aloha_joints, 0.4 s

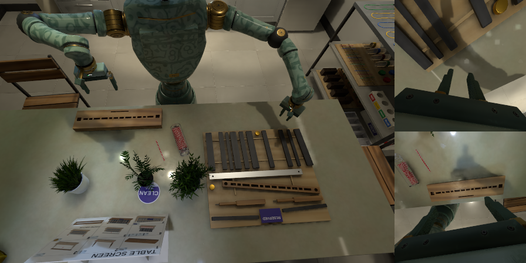R joints 150 74 -125 128 147 -114 -92, 361 -328 331, 1 1 -100, -1 -100 -1, 110. L joints 87 64 -103 57 121 -82 -38, 492 576 86, -1 1 -100, -81 -59 0, 33. Torso joints 306. Base. Camera 1001 -34 1013, -47 10 -88, 17 98 2
[1.525, 1.114, -1.795, 1.000, 2.113, -1.423, -0.660, 0.30, 2.612, 1.286, -2.181, 2.230, 2.558, -1.983, -1.601, 1.00, 0.306, 0.000, 0.000, 0.000]

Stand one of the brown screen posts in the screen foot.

[1.525, 1.112, -1.795, 0.997, 2.113, -1.423, -0.661, 0.30, 2.611, 1.284, -2.181, 2.229, 2.557, -1.982, -1.601, 1.00, 0.306, 0.032, 0.059, -0.237]
